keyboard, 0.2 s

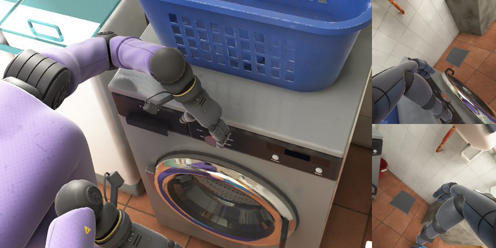R -137 828 317, 0 100 0, 91 0 -41, 83, tips 17 -11 104, 26 92 107, 7 92 107. L -60 907 644, -11 97 22, -84 -21 51, 83, tips 17 11 104, 26 -92 107, 7 -92 107. Camera 1784, -9 80 59, 99 11 0

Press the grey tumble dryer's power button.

L> a15 f46 w1 i2 e4 l2
